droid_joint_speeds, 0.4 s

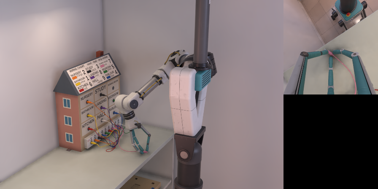R joints 74 58 -112 115 78 -79 36, 365 -325 15, -31 -14 -94, 86 39 -34, 19, tips 0 -16 200, 14 8 199, -14 8 200. Torso joints 523. Base. Camera -472 1439 1011, 41 -85 -33, -90 -43 -1

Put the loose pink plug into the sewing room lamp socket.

[0.02, 0.02, -0.04, 0.02, -0.01, 0.02, 0.00, 0.89, 0.000, 0.000, 0.000, 0.000, 0.000, 0.000, 0.000, 0.000, 0.000, 0.000, 0.000, 0.000, 0.000]
